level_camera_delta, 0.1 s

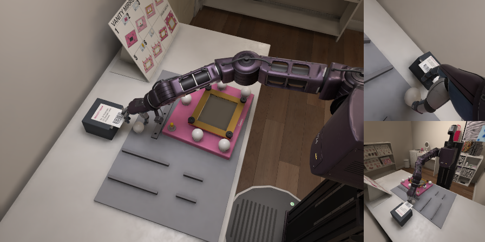R -129 872 605, -6 100 1, -99 -7 15, 49, tips 13 8 104, 20 70 105, 5 70 103, -8 33 55, -18 33 50. Base. Camera 943, 3 82 57, 100 -4 0

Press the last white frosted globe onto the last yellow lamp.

R504529500499500493492t500505500i500495500m500496503r500500499l500500500 B500500500
